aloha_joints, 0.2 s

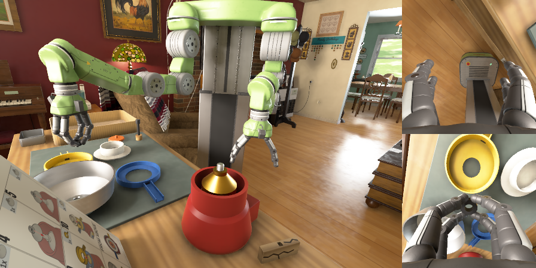R joints 32 6 74 34 117 151 -80, 490 -457 139, 0 -1 -100, -96 27 0, 3, tips 20 -8 145, 18 11 145, -18 10 145, -18 -11 145. L joints -15 -46 81 80 114 155 -141, 369 122 73, 0 0 -100, 0 -100 0, 126, tips 18 74 147, 18 -74 147, -18 -74 147, -18 74 147. Torso joints 635. Base. Camera 1036 12 395, -93 -11 -34, -13 99 4
[-0.254, -0.796, 1.407, 1.404, 1.988, 2.704, -2.470, 1.00, 0.018, 0.074, 0.147, 0.018, -0.074, 0.147, -0.018, -0.074, 0.147, -0.018, 0.074, 0.147, 0.562, 0.106, 1.287, 0.602, 2.036, 2.642, -1.388, 0.02, 0.020, -0.008, 0.145, 0.018, 0.011, 0.145, -0.018, 0.010, 0.145, -0.018, -0.011, 0.145, 0.635, 0.000, 0.000, 0.000]

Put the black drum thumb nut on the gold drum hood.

[-0.254, -0.796, 1.406, 1.405, 1.989, 2.704, -2.470, 1.00, 0.018, 0.074, 0.147, 0.018, -0.074, 0.147, -0.018, -0.074, 0.147, -0.018, 0.074, 0.147, 0.461, 0.075, 1.399, 0.519, 2.037, 2.653, -1.594, 0.00, 0.018, 0.005, 0.139, 0.018, -0.010, 0.135, -0.018, -0.010, 0.135, -0.018, 0.010, 0.135, 0.635, 0.000, 0.000, 0.000]
